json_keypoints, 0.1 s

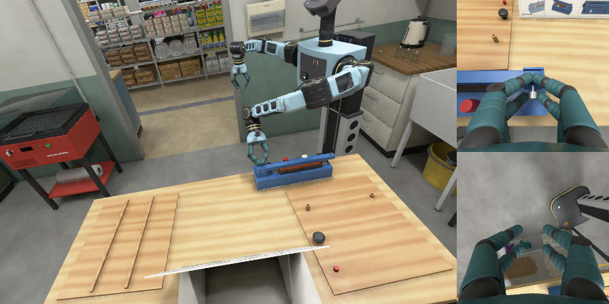R 363 -341 237, 0 0 -100, -87 50 0, 30, tips 19 -23 131, 19 23 131, -19 24 131, -19 -24 131. L 534 237 118, 18 68 -71, 97 -26 0, 0, tips 18 6 130, 19 -7 130, -19 -14 131, -19 14 131. Base. Camera 851 947 770, -20 -78 -60, -93 35 -14
{"right": {"points": [363.1, -340.3, 356.7, 384.6, -353.1, 236.7, 341.3, -328.0, 236.7], "thumb": [18.6, -22.8, 130.6], "index": [18.6, 23.4, 131.3], "middle": [-18.6, 23.7, 131.3], "ring": [-18.6, -23.9, 131.1]}, "left": {"points": [511.9, 155.4, 203.1, 543.7, 234.2, 117.8, 524.4, 239.4, 117.8], "thumb": [18.2, 6.1, 130.2], "index": [18.6, -7.0, 130.2], "middle": [-18.6, -14.1, 130.6], "ring": [-18.6, 14.4, 131.0]}, "base": [0.0, 0.0, 0.000]}

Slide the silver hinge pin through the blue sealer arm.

{"right": {"points": [362.9, -340.0, 356.8, 384.4, -352.9, 236.8, 341.2, -327.8, 236.8], "index": [18.6, 23.9, 131.6], "middle": [-18.6, 23.5, 131.3]}, "left": {"points": [513.8, 164.3, 202.6, 545.7, 243.2, 117.3, 526.4, 248.4, 117.3], "thumb": [18.2, 4.8, 129.8], "index": [18.6, -3.9, 128.9], "middle": [-18.6, -10.2, 129.9], "ring": [-18.6, 10.2, 129.6]}}
